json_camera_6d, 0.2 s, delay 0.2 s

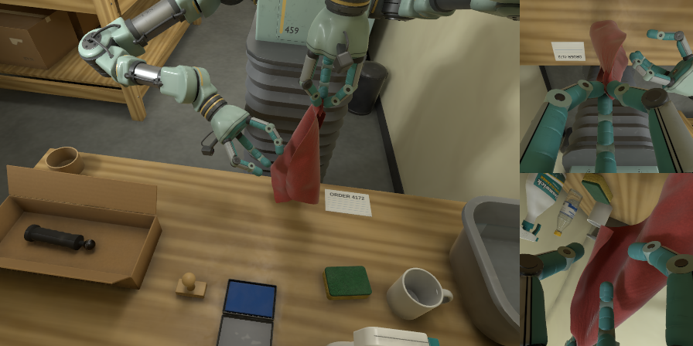R 15 -28 665, 71 70 1, 58 -59 56, 56, tips 0 -36 147, 31 18 147, -31 18 147. L 111 -134 530, -6 65 76, -92 26 -30, 5, tips 0 9 147, 8 -7 147, -9 -7 147. Camera 676, 6 -65 -75
{"right": {"position": [0.015, -0.028, 0.665], "rotation": [-0.402, 0.389, 0.829, 0.578, -0.595, 0.559], "gripper": 0.056, "thumb": [0.000, -0.036, 0.147], "index": [0.031, 0.018, 0.147], "middle": [-0.031, 0.018, 0.147]}, "left": {"position": [0.111, -0.134, 0.530], "rotation": [0.393, 0.711, -0.583, -0.918, 0.264, -0.297], "gripper": 0.005, "thumb": [0.000, 0.009, 0.147], "index": [0.008, -0.007, 0.147], "middle": [-0.009, -0.007, 0.147]}}

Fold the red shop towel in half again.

{"right": {"position": [0.064, 0.014, 0.660], "rotation": [-0.368, 0.367, 0.854, 0.666, -0.537, 0.518], "gripper": 0.056, "thumb": [0.000, -0.036, 0.147], "index": [0.032, 0.018, 0.147], "middle": [-0.031, 0.018, 0.146]}, "left": {"position": [0.111, -0.134, 0.529], "rotation": [0.393, 0.711, -0.582, -0.918, 0.264, -0.297], "gripper": 0.000, "thumb": [0.000, 0.005, 0.144], "index": [0.009, -0.005, 0.147], "middle": [-0.009, -0.005, 0.147]}}
